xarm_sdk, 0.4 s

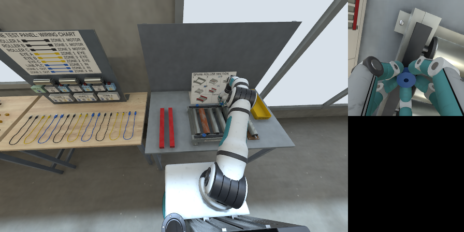R 716 -297 104, 0 0 -100, -82 57 0, 23, tips 0 -19 147, 18 -6 147, 11 16 147, -12 15 146, -18 -6 146. Base. Camera 18 180 886, 60 -3 -80, -6 -100 0
arm.set_servo_cartesian([716.3, -296.6, 104.1, -179.8, 0.1, -125.0])
arm.set_gripper_position(122)
arm.move_thumb(0.0, -19.3, 147.0)
arm.move_index(18.4, -6.0, 146.7)
arm.move_middle(11.4, 15.9, 147.0)
arm.move_ring(-11.6, 15.2, 146.4)
arm.move_little(-17.7, -6.2, 146.4)
base.move(0.0, 0.0, 0.0)

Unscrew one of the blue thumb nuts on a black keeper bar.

arm.set_servo_cartesian([716.5, -296.6, 104.0, -179.9, 0.1, -152.9])
arm.set_gripper_position(140)
arm.move_thumb(0.0, -21.8, 146.0)
arm.move_index(21.0, -6.8, 145.8)
arm.move_middle(12.6, 17.9, 146.2)
arm.move_ring(-12.9, 17.4, 146.1)
arm.move_little(-19.9, -6.8, 145.6)
base.move(-0.1, 0.0, 0.0)
